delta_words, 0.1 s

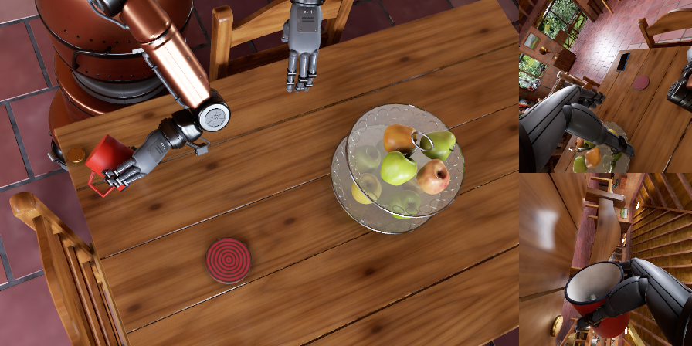R -109 1097 442, -78 63 4, -29 -30 -91, 77, tips 13 -10 103, 18 79 105, 4 80 106, -10 76 102. L 185 834 551, 0 100 0, -12 0 99, 81, tips 13 10 103, 18 -89 104, 3 -89 105, -11 -90 102. Camera 1976, 15 92 37, 99 -16 0

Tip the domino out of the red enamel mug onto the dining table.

R right 4 up 2 near 2 tipaway 3 cw 1 tipleft 6 close 15t498527504i500476498m500491500r500496500 L right 0
